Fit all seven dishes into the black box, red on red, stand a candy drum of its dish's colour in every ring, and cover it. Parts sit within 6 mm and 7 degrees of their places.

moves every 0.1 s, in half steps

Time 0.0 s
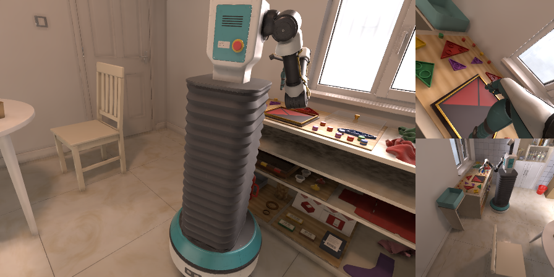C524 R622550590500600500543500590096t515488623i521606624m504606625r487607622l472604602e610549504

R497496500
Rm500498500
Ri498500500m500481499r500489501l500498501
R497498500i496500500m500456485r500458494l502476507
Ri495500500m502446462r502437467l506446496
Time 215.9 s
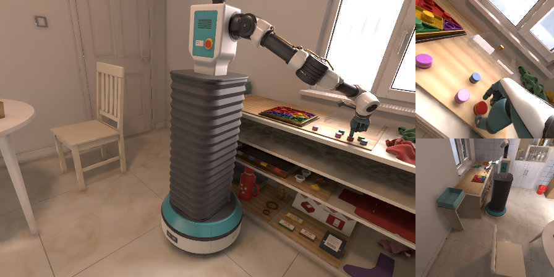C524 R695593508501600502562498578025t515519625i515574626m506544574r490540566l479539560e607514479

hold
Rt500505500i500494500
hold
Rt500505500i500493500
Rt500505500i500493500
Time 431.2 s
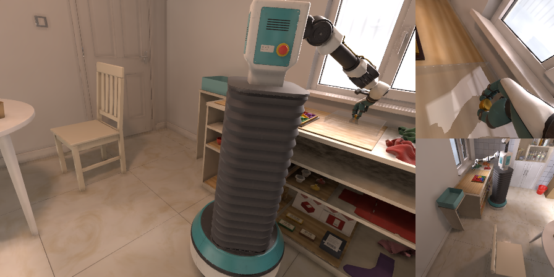C524 R746587581500600501517499598018t515533624i524565625m506567625r490540563l479540556e682517509

R493452501m500496499r500500497l500500498
R487428506
R467422516t501508498m500497499r500500497l500500498
R444436532
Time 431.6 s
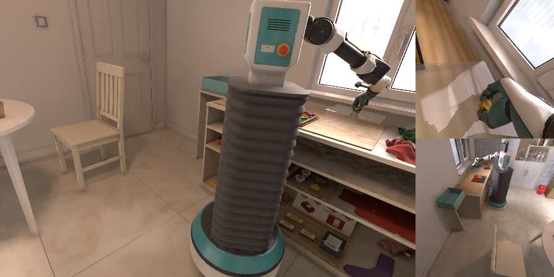C524 R743576583501600502518498598018t515533624i524564625m506567625r490540560l479540554e686512502

R423458544i500497500r500501497l500501498
R412476550
R410486547498502501500
R405492545i499496499r500501499l500501498
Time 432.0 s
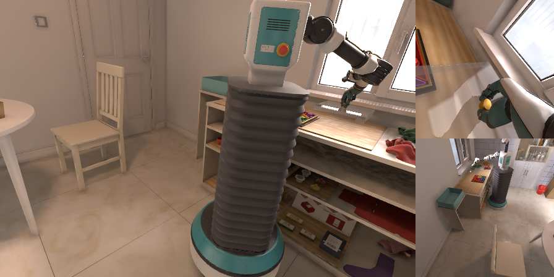C524 R729572591500600501518499598018t515533624i524565626m506567625r490541558l478541552e686512498

R406494540
R404494536
R403492532r499501499
R400492529
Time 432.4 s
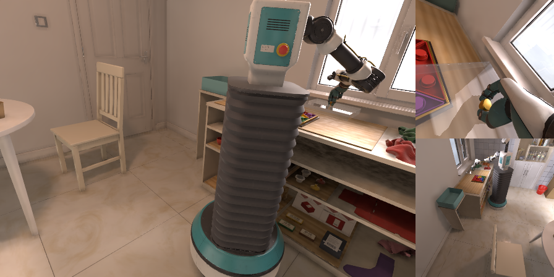C524 R709572600500600501518499598018t515533624i524565625m506567625r490542556l478542551e681521498

R399494525500498500500
R397494519
R397494516
R396494512
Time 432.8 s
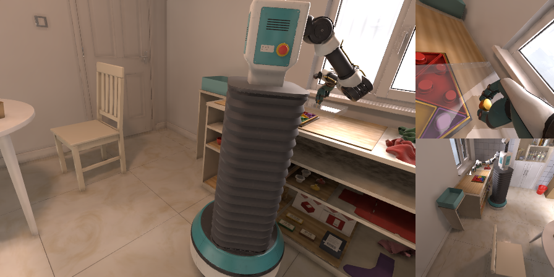C524 R690572603500600501518499598018t515533624i524565625m506567625r490542556l478542551e673531500

R397494506
R398494500
R398494495498500501500
R397494493
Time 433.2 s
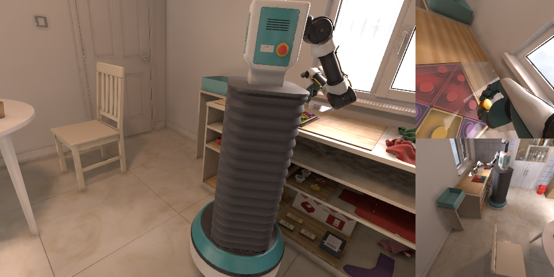C524 R673572604500600500518500598018t515533624i524565625m506567625r490542556l478542551e661543502

R396494489
R398496485
R405498481
R421500481
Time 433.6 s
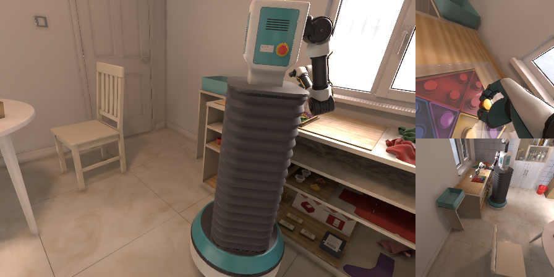C524 R654572601500600500518500598018t515533624i524565625m506567625r490542556l478542551e641554504

R443502487
R464508490
R482508497
R492504499
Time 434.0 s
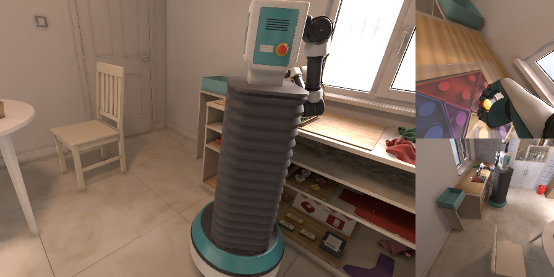C524 R645575599500600500518500598018t515533624i524565625m506567625r490542556l478542551e630558503

R497498500
hold
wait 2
R497494500
hold
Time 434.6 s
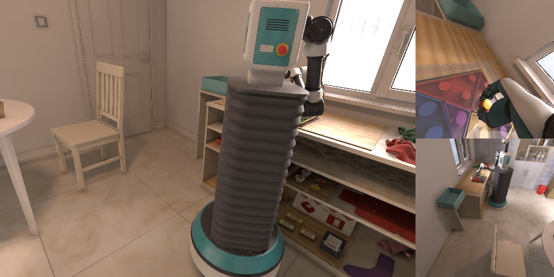C524 R645575599500600500518500598018t515533624i524565625m506567625r490542556l478542551e629558503

R498496501
hold
hold
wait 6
R499496498
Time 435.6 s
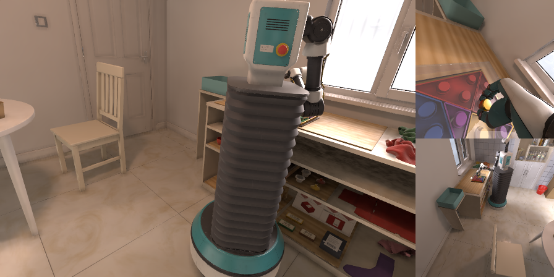C524 R645575599499600500518500598018t515533624i524565625m506567625r490542556l478542551e629558503

R497500497
R496502495502498499500
R495502494
R496502495502500499500
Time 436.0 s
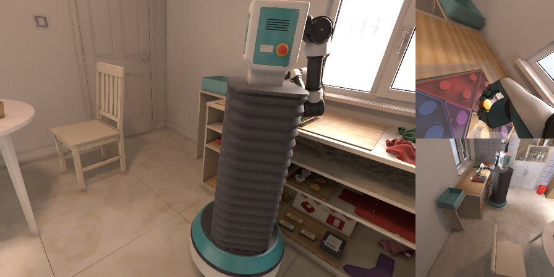C524 R645577599500600500517500599018t515533624i524565625m506567625r490542556l478542551e629558502

R497504497
R497510500502500499500
R497514500
R497516500
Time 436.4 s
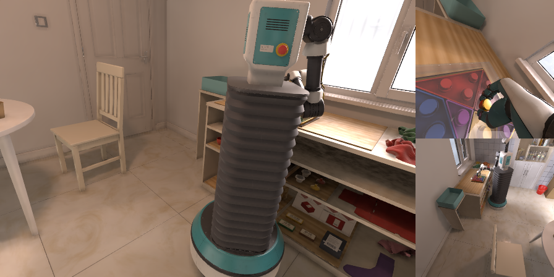C524 R645579599500600501517499599018t515533624i524565625m506567625r490542556l478542551e628558501

R499516498
R499514498
R499512498t500506499i499495499
R497508500
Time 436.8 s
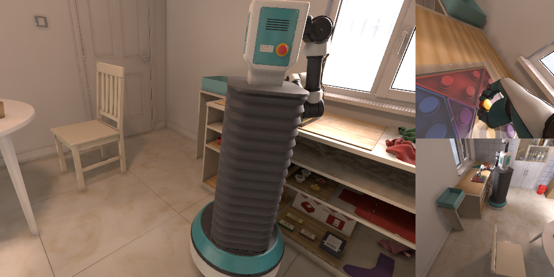C524 R645583599500600501517499599018t515533624i524564625m506567625r490542556l478542551e627558499

R497504500
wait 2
R497502500t501505499i500497499m500497499
Rt500502500i500499500m500499500
Rt500499500i500501500m500501500
Rt500496500i500503500m500503500
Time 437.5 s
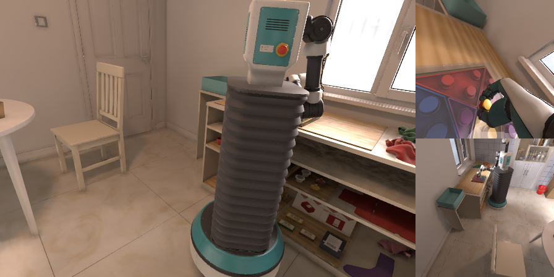C524 R645584599500600501517499599019t515533624i524565626m506568626r490542556l478542551e627559499

Rt500494500i500505500m500505500
Rt500483500i499512500m500513500r500500503l500499504
Rt500481500i500509500m500508500r500499504l500499503
Rt500482500m500503500r500498507l501498505
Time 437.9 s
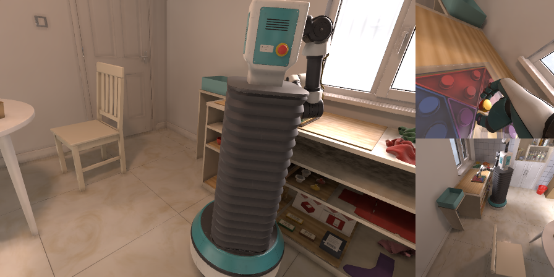C524 R645584599501600501517499599042t515520624i524576626m506579626r490542559l478541553e627559499

Rt500488499m500498499l500500503
Rr500501503l500501503
R499496498t500499500i500499500r500500503l501499504
R499480498t500510501i499497500m500498500r500500501l501499502
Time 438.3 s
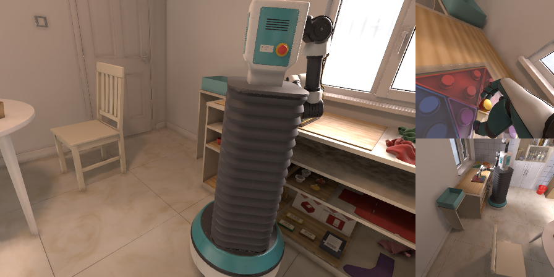C524 R645584599500600501517499599052t515509623i524577626m506577625r490541564l478540558e627559499

R499456498t500515500i499495499m500496499r500500497l501500498
R497424500r500500497
R498404494t500499500i500502500m500502501r500500502l500500502
R494390477m500503501r500499503l500500502
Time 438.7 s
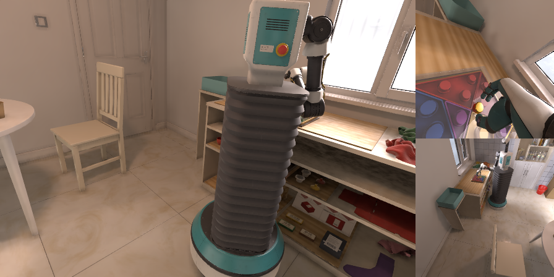C524 R645572598501600501517498599036t515522624i523573625m506574624r490541563l479540557e630558502

R491390456500500500500t500495501r500500502l500500502
R485422437r500500501l500499501
R484460429
R485490437
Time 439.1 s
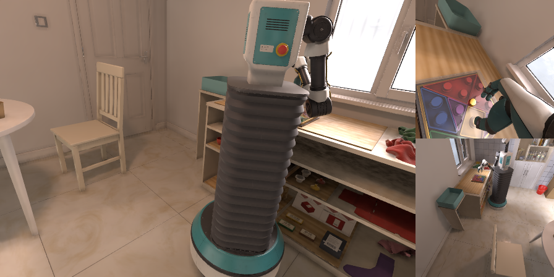C524 R643557588501600502517498598044t515517625i523576625m506576625r490540566l478539559e637556498

R489496458
R494498477l501500500
R495498491
R496498498
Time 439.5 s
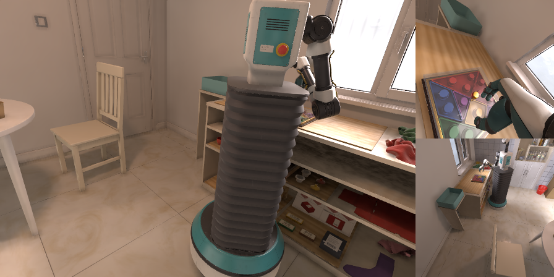C524 R642557581501600502517498598044t515517625i523576625m506576625r490540566l479539560e640555492

hold
hold
hold
hold
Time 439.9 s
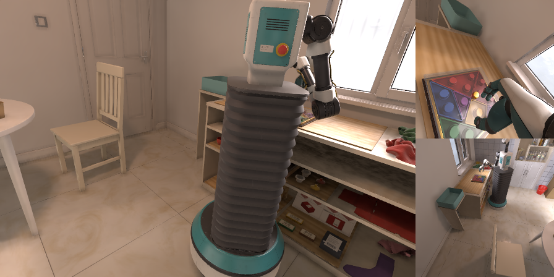C524 R642557581500600502517498599044t515517625i523576625m506576625r490540566l479539560e640555492

hold
hold
hold
hold
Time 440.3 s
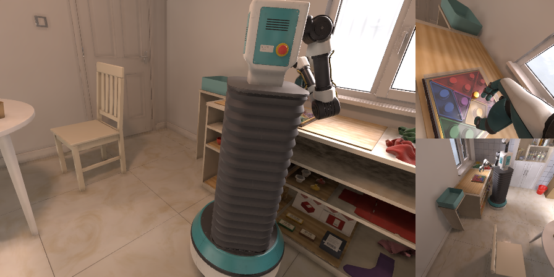C524 R642557581500600502517498599044t515517625i523576625m506576625r490540566l479539560e640555492

done
